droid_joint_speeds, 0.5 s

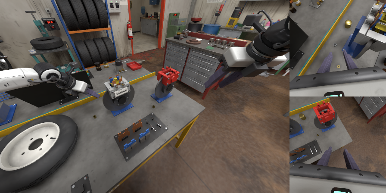R joints 121 65 -97 116 -89 87 51, 479 -291 1130, 43 0 -90, 1 -100 0, 50. L joints 103 60 -112 96 -96 49 22, 598 317 964, 49 -15 -86, -29 -96 1, 46. Torso joints 391. Base. Head 0 43. Camera 153 0 1365, 73 0 -68, 0 -100 0

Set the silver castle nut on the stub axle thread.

[0.00, 0.00, 0.00, 0.00, 0.00, 0.00, 0.00, 0.61, -0.54, -0.35, 0.13, -0.78, 0.42, -0.45, -0.84, 0.64, 0.000, 0.000, 0.000, 0.000, 0.00, 0.00]
